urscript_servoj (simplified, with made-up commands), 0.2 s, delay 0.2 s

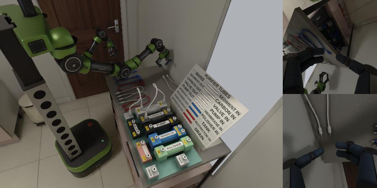R joints 2 51 62 -15 -73 -159, 804 -273 962, 5 -1 -100, -91 41 -5, 26, tips 0 -22 130, 12 21 130, -12 22 130. L joints 1 20 114 11 -99 -132, 587 128 959, 2 -60 -80, 84 45 -31, 26, tips 0 22 130, 12 -21 131, -12 -21 131. Torso joints 549. Base. Camera -112 -1026 1757, 47 54 -70, 75 -66 1
right: servoj([0.0321, 0.8906, 1.0852, -0.2650, -1.2726, -2.7668])
right: rq_move(202)
right: set_thumb([0.000, -0.022, 0.130])
right: set_index([0.012, 0.021, 0.130])
right: set_middle([-0.012, 0.022, 0.130])
left: servoj([0.0248, 0.3502, 1.9836, 0.1934, -1.7289, -2.2962])
left: rq_move(202)
left: set_thumb([0.000, 0.022, 0.130])
left: set_index([0.012, -0.021, 0.131])
left: set_middle([-0.012, -0.021, 0.131])
set_torso([0.549])
set_base([0.000, 0.000, 0.0000])

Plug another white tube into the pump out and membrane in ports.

right: servoj([0.0341, 0.8895, 0.9697, -0.2680, -1.1872, -2.7428])
left: set_middle([-0.012, -0.022, 0.131])
